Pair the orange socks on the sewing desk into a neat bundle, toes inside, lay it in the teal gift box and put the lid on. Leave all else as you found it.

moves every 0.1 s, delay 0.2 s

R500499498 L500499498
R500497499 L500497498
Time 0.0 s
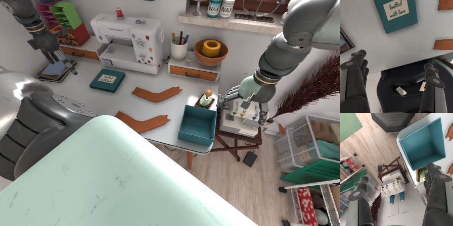C556 R564606321500600499421501561126t500425645i523574647m500574647r477574647e599509259 L381606386501600500579499439126t500576645i523426647m500426647r477426647e387518313 E537557

R500492499e498493502 L500491499e501494502
R500485498e499486502 L500484499e501486502
R500479498e499481501 L500479498e501481502
R500475498e498479500 L501474498e501480502
R500476498e498479501 L501475498e501480502
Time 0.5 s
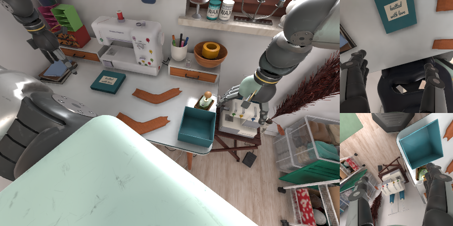C556 R564606321500600499421501561126t500425645i523574647m500574647r477574647e599510259 L381606386501600500579499439126t500576645i523426647m500426647r477426647e387518313 E537557

R500478498e498480502 L500478498e501480502
R501479499e499480502 L500479498e501481503
R501479499e499480502 L500479499e500481502
R500479498e499480502 L501478498e501480502
R500479498e498480502 L500478498e501480502
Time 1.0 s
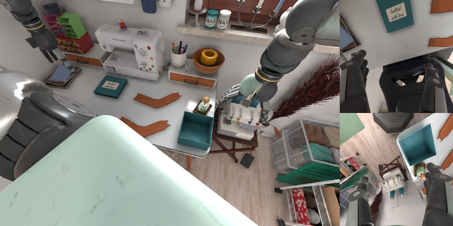C556 R564605321500600499421501561126t500425645i523574647m500574647r477574647e599509258 L381604386501600500579499439126t500576645i523426647m500426647r477426647e387518312 E537557

R500479498e498480502 L500478498e501481502
R500479498e498480502 L500479498e501482503
R500480499e498481502 L501480498e501482503
R500484499e499483503 L501483498e500483503
R500490498e500488504 L500489498e499488503
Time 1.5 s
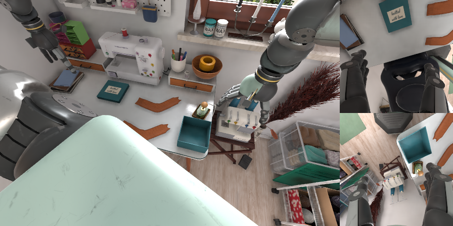C556 R564605321500600499421501561126t500425645i523574647m500574647r477574647e599509258 L381604386501600500579499439126t500576645i523426647m500426647r477426647e387518312 E537557

R500496498 Le500496503
hold
hold
hold
hold
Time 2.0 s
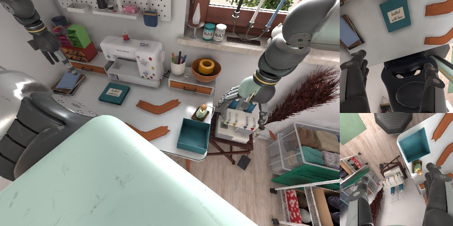C556 R564607321500600499421501561126t500425645i523574647m500574647r477574647e599509259 L381606386501600500579499439126t500576645i523426647m500426647r477426647e387518313 E537557

hold
L502501499500501500500
L505505499500504499500
L508510498500508498500
L511514498499511498500e497512505
L515518498499515497500e496517507
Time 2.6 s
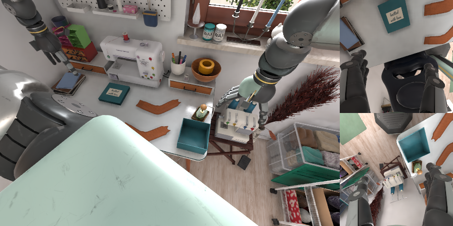C556 R564606321500600499421501561126t500425645i523574647m500574647r477574647e599509259 L383608386502600500576498435126t500576645i523426647m500426647r477426647e387518313 E537557

L519522498499518496500e497518508
L525526498499521495500e498520509
L530528498500525494500e498523510
L536531498501528494500e499526512
L542531498501531493500e501527514
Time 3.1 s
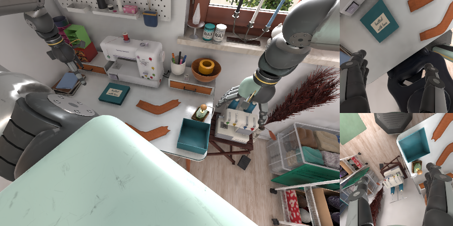C556 R564607321500600499421501561126t500425645i523574647m500574647r477574647e599509259 L394621386508600496550492414126t500576645i523426647m500426647r477426647e385526316 E537557

L548531498502534492500e503530516
L553531498504537491500e505530516
L560529497505540491500e507532518
L565526496506542491500e511533521
L571521496508545489500
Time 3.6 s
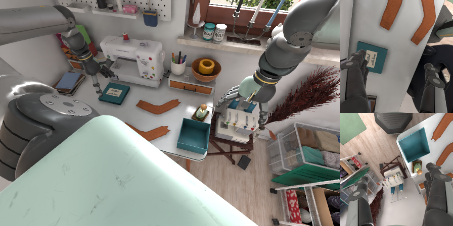C556 R564606321500600499421501561126t500425645i523574647m500574647r477574647e599509259 L419638385519598492487494401126t500576645i523426647m500426647r477426647e386540322 E537557

L573518493509546489500
L576513492511546489500
L582510488511545489500e527526527
L589507484511543489500e534523529
L593502481511541490500e541518531
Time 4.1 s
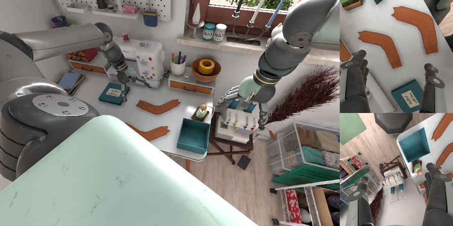C556 R564607321500600499421501561126t500425645i523574647m500574647r477574647e599509259 L460649382529595487417518447126t500576645i523426647m500426647r477426647e394556334 E537557

L585500478510536492500e544512530
L572496478508529495500e544503527
R500499498 L561495477508525498500e544497524
L551493479508523500500e544491521
L544492481509522501500e543487518
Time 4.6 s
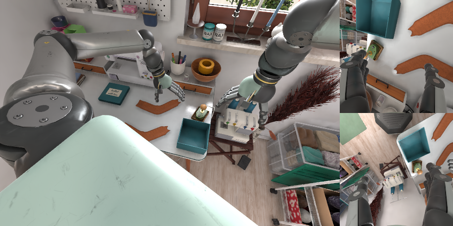C556 R564606321500600499421501561126t500425645i523574647m500574647r477574647e599509259 L505649371531593482407534515126t500576645i523426647m500426647r477426647e415564349 E537557

L538491484510520502500e541482515
L532490487510519503500e539479511
L525489490510518503500e536477509
L520489493510516503500e533475505
L515490496510515504500e532476503
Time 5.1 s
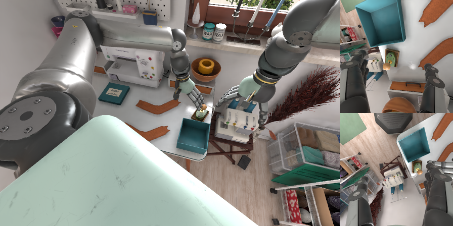C556 R564606321500600499421501561126t500425645i523574647m500574647r477574647e598509259 L526645362522597489420524555126t500576645i523426647m500426647r477426647e438556358 E537557

L512489499510513504500e529476501
L509490500510511504500e525478500
L506492501509509504500e521482499
L504492502507508503500e518484498
L503492503506506503500e514486498
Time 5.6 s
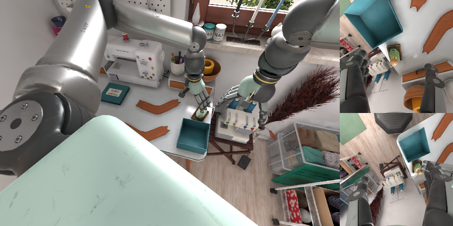C556 R563606321500600499421501561126t500425645i523574647m500574647r477574647e598509259 L532640362514599503436506577126t500576645i523426647m500426647r477426647e453542360 E537557

L502494502505504503500e512489498
L501496500503503502500e510492498
Le506496499
L500498499
hold
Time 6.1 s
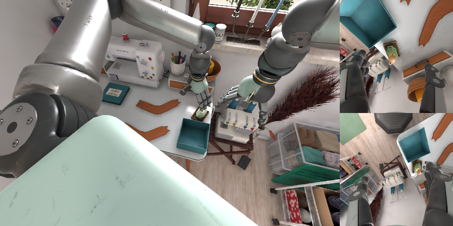C556 R563606321500600499421501561126t500425645i523574647m500574647r477574647e598509259 L534637364510599511444497583126t500576645i523426647m500426647r477426647e459535358 E537557

hold
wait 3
L500498497
hold
hold
hold
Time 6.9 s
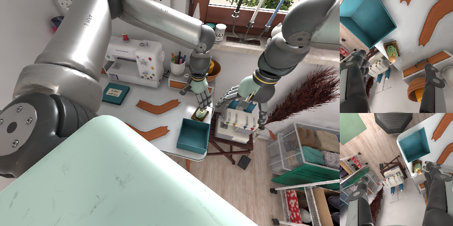C556 R563606321500600499421501561126t500425645i523574647m500574647r477574647e598509259 L534637364510599511444497582126t500576645i523426647m500426647r477426647e459535358 E537557

B501500502
B503502511
B507505524
B512507538
B516509550
B519512561
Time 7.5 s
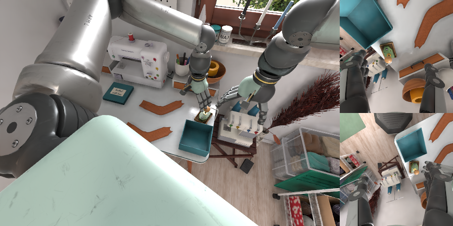C556 R563606322500600500421500561126t500425645i523574647m500574647r477574647e598509258 L534637364510599511443496582126t500576645i523426647m500426647r477426647e461535359 E537557

B520514567
B522515572
B522514571
B521513569
B519513566
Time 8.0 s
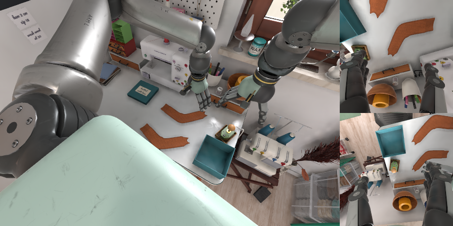C556 R563606321500600499421501561126t500425645i523574647m500574647r477574647e599509254 L534637364510599511443497582126t500576645i523426647m500426647r477426647e463535357 E537557

B517512558
B514509547
B511506535
B506504521
hold
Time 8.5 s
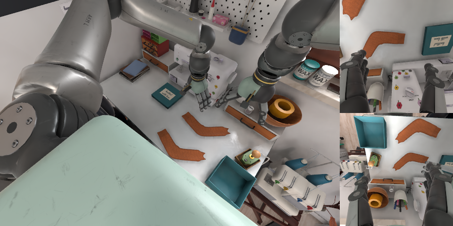C556 R563606321501600499421501561126t500425645i523574647m500574647r477574647e599509256 L534637363510599510443497582126t500576645i523426647m500426647r477426647e461535357 E537557

hold
hold
hold
hold
L499500500
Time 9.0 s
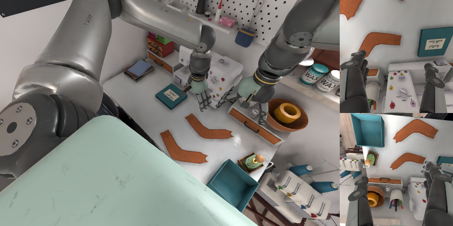C556 R563606321500600499421501561126t500425645i523574647m500574647r477574647e598509259 L534637364510599511444497582126t500576645i523426647m500426647r477426647e459535359 E537557

hold
hold
hold
E488499
E461495
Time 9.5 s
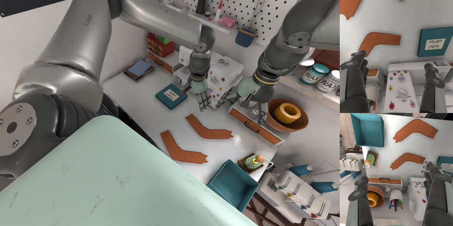C556 R563606321500600499421501561126t500425645i523574647m500574647r477574647e598509259 L534637364510599511443497582126t500576645i523426647m500426647r477426647e459535358 E537557

E428491
E402488
E394487
E407489
E437492
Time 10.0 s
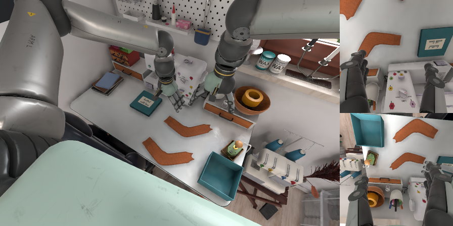C554 R534607336501600499406501533126t500425645i523574647m500574647r477574647e586510287 L492638367506599513421497561126t500576645i523426647m500426647r477426647e423535339 E519555

hold
hold
hold
hold
hold
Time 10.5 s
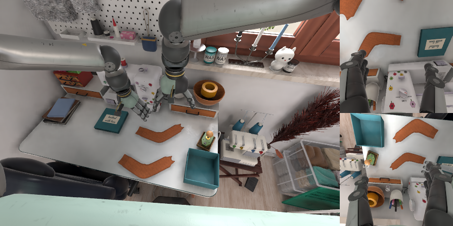C552 R505608341501600500400501506126t500425645i523574647m500574647r477574647e568510309 L456638360502599514407497537126t500576645i523426647m500426647r477426647e397536314 E503553

hold
R503513505501496500500t500501500i500499500m500499500r500499500 L502508499t500499500i500501500m500501500r500501500
R504528511502491500500t500504500i500496500m500496500r500496500 L502519499499500500500t500495500i500505500m500505500r500505500
R506542517502487501500t500508500i500492500m500492500r500492500 L503528500t500492500i500508500m500508500r500508500
R508551522503484501500t500510500i500490500m500490500r500490500 L504531501499500500500t500490500i500510500m500510500r500510500
R509556523503482500500t500510500i500490500m500490500r500490500e491530513 L504535500498500501500t500490500i500510500m500510500r500510500
R508556523504482500500t500508500i500490500m500490500r500490500e489530512 L503535499t500491500i500510500m500511500r500510500
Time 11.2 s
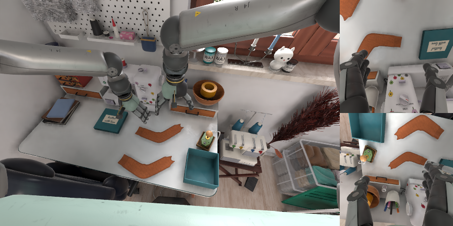C552 R506619346500600501400501494123t500429645i523569647m500569647r477569647e567516312 L457646360502599513407497537122t500571645i523431647m500431647r477431647e399540316 E503553

R507555523504482501500t500507499i500489499m500489499r500489499e492533511 L502534499499501500500t500493500i500511500m500511500r500511500
R508555522504482501500t500506499i500489499m500489499r500489499e497542511 L500533499498501500500t500494500i500511500m500511500r500511500
R508555522504482501500t500506500i500489500m500489500r500489500e502551510 L499529500498500500500t500494500i500511500m500511500r500511500
R509554521503484501500t500507499i500490500m500490500r500490500e500551508 L498525501497500500500t500493500i500511500m500511500r500511500
R509546516501489500500t500508499i500489500m500489500r500489500e496546504 L498522501497500499500t500492499i500511500m500511500r500511500e507519503
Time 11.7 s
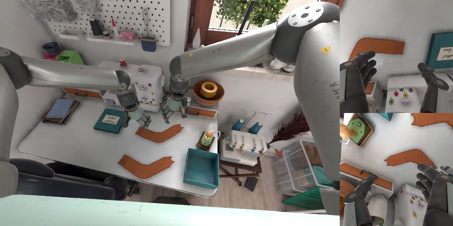C552 R509650359499600506408501461094t500441645i523553646m500553646r477553646e563535319 L457666360501600509407498538094t500559646i523447647m500447647r477447647e405552320 E503553

R508539510499494500500t500509500i500488500m500488500r500488500e493541501 L497522501497500499500t500491499i500512500m500512500r500512500e504524501
R507534506496498500500t500510500i500488500m500488500r500488500e491540499 L495521500496500500500t500490500i500512500m500512500r500512500e507521501
R506531505495500500500t500510500i500488500m500488500r500488500e486537497 L496518501497500500500t500490500i500512500m500512500r500512500
R506530504496500500500t500510500i500494500m500494500r500494500e483535496 L496518500497500500500t500490500i500505500m500505500r500505500
R507526503497500499500t500510500i500495500m500495500r500495500e483532494 L497516500497500499500t500490500i500505500m500505500r500505500
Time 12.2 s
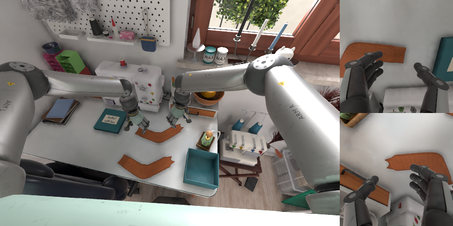C552 R513675367497600504417500445068t500451645i523537646m500537646r477537646e561559320 L456679361502600502407501537068t500549645i523463647m500464647r477463647e408562321 E503553

R504514501498500500500t500510500i500496500m500496500r500496500 L499508501t500490500i500504500m500504500r500504500
R501504499t500511500 L500502499t500489500
Rt500502500i500498500m500498500r500498500 Lt500498499
Rt500509498i500494499m500494499r500494499 Lt500491498i500506499m500506499r500506499
Rt500502500i500499500m500499500r500499500 Lt500498500i500501500m500500499r500501500
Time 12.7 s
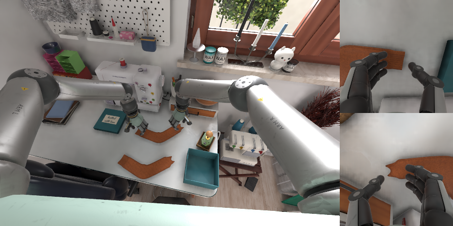C552 R515686368497600498417497445046t500464645i523528646m500528646r477528646e555571319 L454686361503600498407504537045t500536645i523472647m500472647r477472647e410566321 E503553

Rt500505500 Lt500495500m500499500
R502498498t500506499i500498500m500498500r500498500 L500499500t500494499i500501499m500501499r500501499
Rt500501500i500502500m500502500r500502500 Lt500498500i500498500m500499500r500498500
Rt500501500
hold
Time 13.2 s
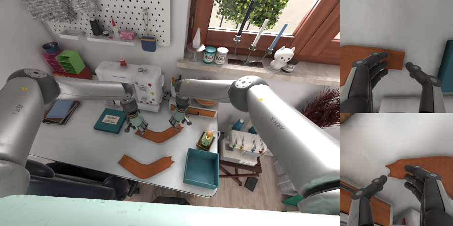C552 R515686368497600498417497445037t500471645i523526646m500526646r477526646e555571319 L454686362503600499407503537037t500529645i523474647m500474646r477474647e410566321 E503553

Li500499500r500499500
hold
R501503498 L501502500
R500511498 L501508501500501500500
R499516499 L501513502
R498517499 L501515502500501500500
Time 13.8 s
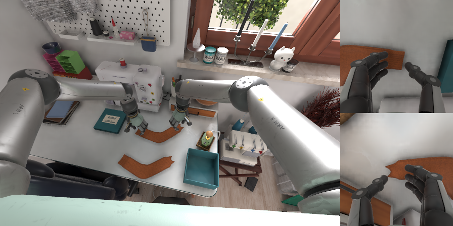C552 R515687368497600498417497445038t500471644i523527646m500527646r477527646e555571319 L454687362503600499407503537037t500529645i523473646m500474646r477473646e411567321 E503553

R499513499 L501511501
R500507498 L501506499501501501500
R501503498 L501503499
L500502499500500500500m500499501
Rt500500501 Lt500500501
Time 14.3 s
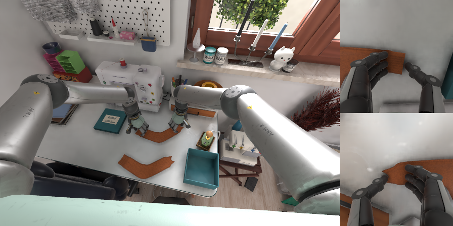C552 R514694369497600499417497445038t500472644i523527646m500527646r477527646e551577317 L454692363503600499408503539037t500528644i523473646m500474646r477473646e414571322 E503553

L500502499
Rt500499501
Ri500499501m500499501 Lt500501501i500500501
Lr500500501
hold
Rt500499501 Lm500498500
Rt500503500i500496500m500496500r500497500 L501502498t500496500i500504500m500503500r500503500
R500502497t500505500i500494500m500494500r500496500 L502502498t500495500i500506500m500505500r500505500
R499502496r500496500 L503502498t500494500r500506500
R498502496t500505500i500494500m500494500r500496500 L503501497t500494500i500506500m500505500r500505500
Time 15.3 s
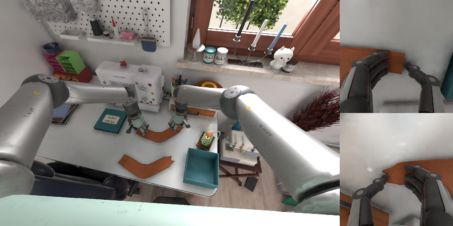C551 R514693369497600499417497445037t500472645i523526647m500526647r477527646e550578317 L454692364503600499408503539037t500528645i523474647m500474647r477474647e414571322 E503553

R499502496t500505500i500494500m500494500r500496500 L503501497t500494500i500506500m500505500r500505500
R498501496t500505500m500494500r500496500 L503501497t500494500i500505500m500505500r500505500
R499501496t500505500i500494500m500494500r500496500 L503502497t500494500i500506500m500505500r500505500
R499502496t500505500i500495500m500494500r500496500 L503502497t500494500i500506500m500505500r500505500
R499502496t500505500i500495500m500494500r500496500 L503501497t500494500i500506500m500505500r500505500
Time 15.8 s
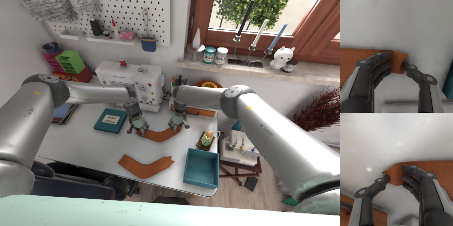C552 R513693368497600499417497445024t500477645i523519647m500518647r477521646e550577317 L456692363503600499408503539023t500522645i523482647m500481647r477481647e415571322 E503553

R498502496t500505500i500495500m500494500r500496500 L503501497t500494500i500506500m500505500r500505500
R498502496t500505500i500495500m500494500r500496500 L503502497t500494500i500506500m500505500r500505500
R499501496t500505500i500495500m500495500r500496500 L503502497t500494500i500506500m500505500r500505500
R499502496t500505500i500495500m500495500r500496500 L502502497t500494500i500506500m500505500r500505500
R499502497t500505500i500495500m500495500r500496500 L502502497t500494500i500506500m500505500r500505500
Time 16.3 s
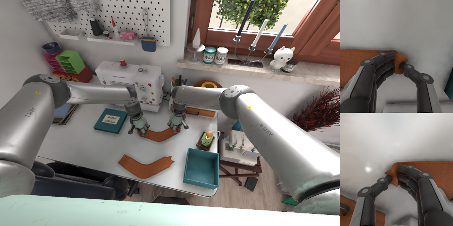C552 R512693367497600499417497445010t500483645i523512647m500511647r477515646e550577317 L457692362503600499408503539009t500515645i523489647m500488646r477488647e415571322 E503553

R499502497t500505500i500495500m500495500r500496500 L502502497t500494499i500506500m500505500r500505500
Rt500505500i500495500m500495500r500496500 Lt500493499i500506500m500505500r500505500
R501502498t500506500i500495500m500494500r500496501 Lt500493499m500506500r500505500
R501502498t500507499i500495500m500499499r500496500 L500502498t500497499i500501500m500502500r500503500
Rt500502499m500499499r500495500 Lt500493497i500503499m500505498r500502499
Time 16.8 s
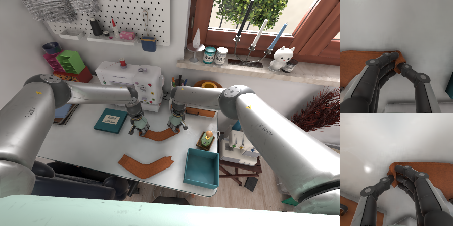C552 R511693366497600499417497445001t500487646i523505647m500506647r477510646e549577317 L458692362503600499408503539000t500511646i523497647m500492647r477495647e416571323 E503553

Rr500494500 Lt500489495i500505498m500507497r500504498
Lt500486494i500506497m500508497r500505498
Rt500503499r500500499
Rt500507498i500498499m500497499r500500499 Lr500502499
Rt500510496i500496498m500495498r500499498
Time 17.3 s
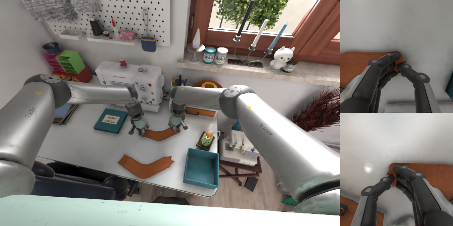C552 R511693366497600499417497445001t500487646i523501647m500506647r477503647e549577317 L458692362503600499408503539000t500510646i523502646m500492648r477499646e415571322 E503553

R501500497t500512496i500495498m500494498r500497499 L501500498i500501500
R500491496501500500500t500511495 L501490496
R499479495502500501500 L501479495500501500500
R499473494503500502500m500492497 L501473495t500489495
R500475495 L501475495
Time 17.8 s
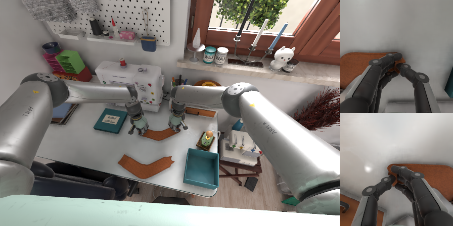C552 R510691365497600499417497445000t500490645i523497645m500508648r477501645e551576317 L459689361503600499408503539000t500508646i523504645m500491648r477501645e415570322 E503553

R500485497 L501485497
R500494498500500500500
hold
L501500499
hold
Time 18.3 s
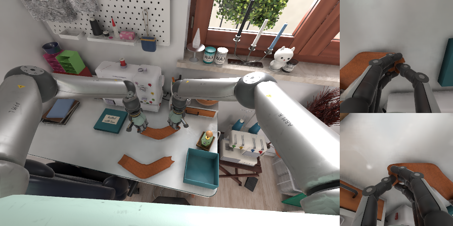C552 R510682364496600502417498445000t500491645i523496645m500508648r477500645e559568320 L458681360503600499408503540000t500507646i523504645m500490649r477501645e410564322 E503553

hold
R501500498 L501499498
L501499498
R501500498
hold
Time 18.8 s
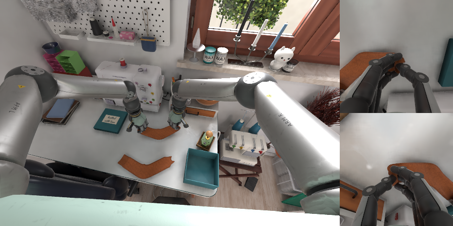C552 R510683364496600502417498445000t500491645i523496645m500508648r477500645e559568319 L459681360503600499408503540000t500507646i523504645m500490649r477501645e411564321 E503553

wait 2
R498493487501501502500 L499493488500500498500
R494486475502501504500 L497486476499501496500
R492481467503501506500 L495481468499501496500
R491480462503502507500e531489498 L495480465499501496500e471487486
R491481459502502506500 L494482462499502496500e473488485
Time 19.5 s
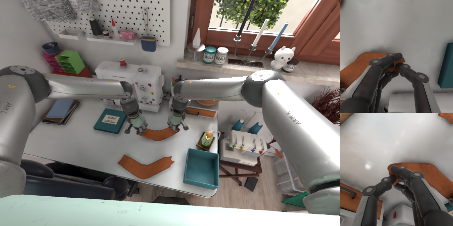C552 R508680358493600503416496445000t500491645i523496645m500508648r477500645e565566319 L458679354506600498409506540000t500507646i523504645m500490649r477501645e405563319 E503553

R491484459501502506500 L493484461498502496500
R491487458501502505500 L492487460498502497500
R491490456500502504500 L493489459499502497500
R491491457500502504500 L493490459499502497500
R491491457500502504500 L492491459499502498500
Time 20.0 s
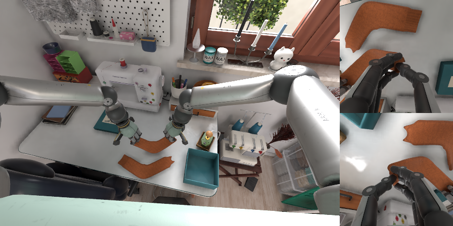C552 R503671337482598508415489448000t500491644i523496645m500508648r477500645e579563318 L454670334513599496411513543000t500507646i523504645m500490649r477501645e388558310 E503553

R492493456499502503500e501502500 L492492458500502498500e480496479
R492495455499502503500e497502501 L492494458
R491496456499502502500 L492496458500501499500
R491498455499501502500 L491498458499502500500
R492499455498501502500 L491500460499502500500e484513475
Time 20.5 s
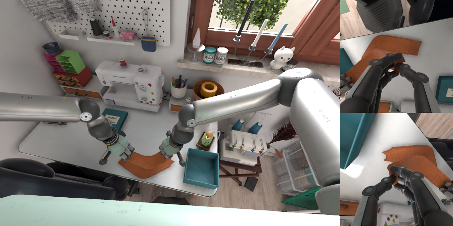C552 R498666314476597509414483452000t500491644i523496645m500508648r477500645e582564318 L449665312517598495413517546000t500507646i523504645m500490649r477501645e376556298 E503553

R493500458498502501500 L493502466500502500500e485512477
R493505466 L494507476
R495511479499501500500 L495511489
R498515499499501499500 L498515506500501501500
R501517517499500497500 L500517518501501503500
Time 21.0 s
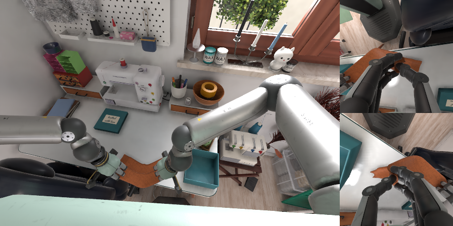C551 R493667292474596508413480455000t500491644i523496645m500508648r477500645e574570319 L444667294517598495414518548000t500507646i523504645m500490649r477501645e368561286 E503553

R503518525499500495500 L501517524501500504500
R503517526499500494500 L500516524501499504500
R502518524499499493500e486500502 L498517522502500504500
R502519523498499492500e483500502 L498519520502500505500
R503521522498500492500 L498520518502500505500
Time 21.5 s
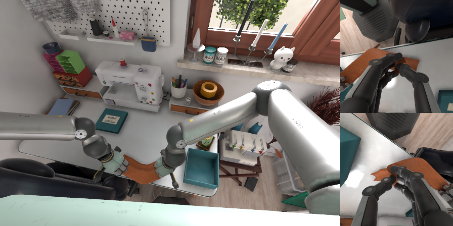C552 R492676299481598506412485456000t500491644i523496645m500508648r477500645e570574318 L443676302512599495414513549000t500507646i523504645m500490649r477501645e372564293 E503553

R504523520497500492500 L499521518502500506500e519508520
R503522516497500492500 L500520515502500506500e520509519
R502519512498500493500 L500518511502500505500e517510514
R501511505499500496500 L499511505
R501502500
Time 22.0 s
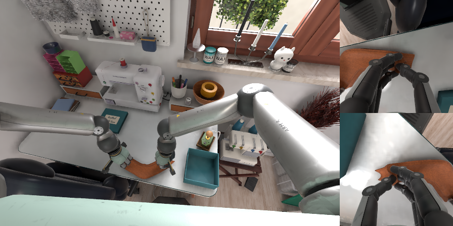C552 R494689311496600500411497455000t500491644i523496645m500508648r477500645e560577318 L442687313503600499413503549000t500507646i523504645m500490649r477501645e382569303 E503553

hold
R502499499501500500500
hold
hold
hold
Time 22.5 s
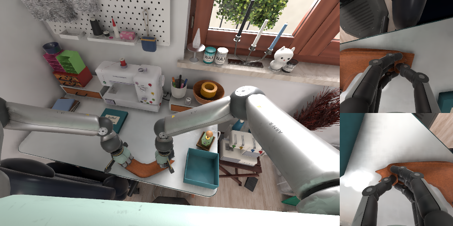C552 R494692313500600500411500455000t500491644i523496645m500508648r477500645e557578318 L442690314500600500413501549000t500507646i523504645m500490649r477501645e384571304 E503553

R500499499
R500499500
L500499500
R500500500
hold
hold
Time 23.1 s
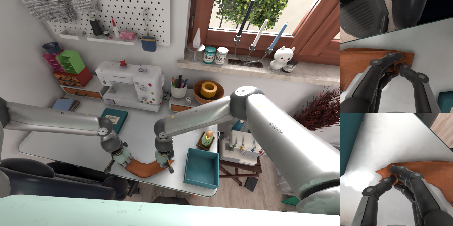C552 R494692313500600500411500455000t500491644i523496645m500508648r477500645e557578317 L442690315500600500413501549000t500507646i523504645m500490649r477501645e384571304 E503553

hold
R504497500t500506497i500502500m500494497r500502500 L498498500t500493496i500497500m500508496r500498500
R507496502t500495500i500515502m500505499r500513502 L496497501t500505499i500485502m500497498r500487502
R507494503t500483501i500522502m500512499r500524502 L496495502t500519500i500477502m500485498r500475502
R506491501t500478501i500525501m500518499r500521501 L496493502t500523500i500475501r500479501
R504481500m500517499r500515500 L497487501t500521500m500484499r500485500
